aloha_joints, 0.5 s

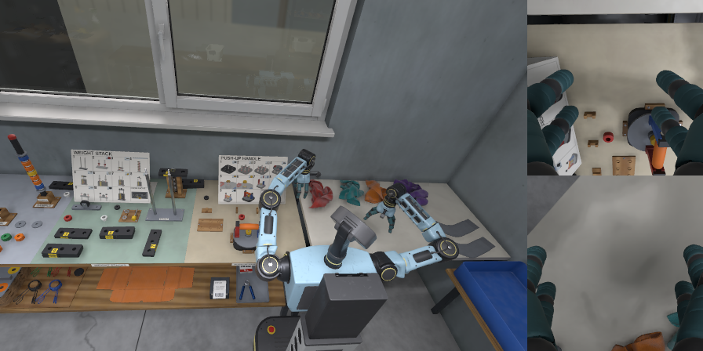R joints -21 99 43 113 -73 106 161, 378 -382 207, -1 0 -100, 65 76 -1, 112, tips 19 -66 131, 19 66 131, -19 66 131, -19 -66 131. L joints 112 3 -88 47 -74 105 -134, 547 18 259, 0 -4 -100, -100 2 0, 69, tips 18 42 131, 19 -43 131, -19 -43 131, -19 43 131. Torso joints 539. Base. Camera -508 393 1236, 76 -12 -64, -7 -99 10
[1.946, 0.047, -1.542, 0.816, -1.287, 1.825, -2.341, 0.62, 0.018, 0.042, 0.131, 0.019, -0.043, 0.131, -0.019, -0.043, 0.131, -0.019, 0.043, 0.131, -0.373, 1.732, 0.750, 1.974, -1.279, 1.851, 2.804, 1.00, 0.019, -0.066, 0.131, 0.019, 0.066, 0.131, -0.019, 0.066, 0.131, -0.019, -0.066, 0.131, 0.539, 0.000, 0.000, 0.000]

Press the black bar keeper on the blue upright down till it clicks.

done
